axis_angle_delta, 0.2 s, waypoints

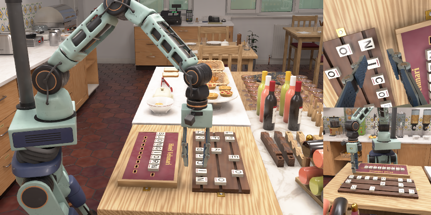R 472 -301 78, -1 0 -100, -95 30 1, 47. Base. Camera 131 -1329 629, 21 92 -33, 97 -22 -1

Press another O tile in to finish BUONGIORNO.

position: 3.7 -2.6 -0.3; rotation: -0.47 -0.70 0.54 0.8
base: 0.0 0.0 0.0
